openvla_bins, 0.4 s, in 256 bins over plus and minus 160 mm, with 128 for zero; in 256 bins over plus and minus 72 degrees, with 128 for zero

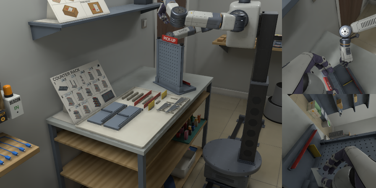R 221 -263 2165, -41 91 -1, 51 22 -83, 14, tips 15 32 125, 23 61 126, 6 61 125, -10 40 66, -22 39 60. L 203 -527 1944, 41 90 17, 46 -4 -89, 38, tips 15 -20 124, 24 -74 125, 6 -74 126, -10 -40 66, -21 -39 60. Base. Camera 791, -2 -92 -40

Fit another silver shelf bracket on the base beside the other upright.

129 125 128 128 128 128 37 128 128 128 128 128 128 128 128 128 128 128 128 128 128 128 111 174 88 118 141 143 104 128 128 128 128 128 128 128 128 128 128 128 128 128 128 128 128 128 128
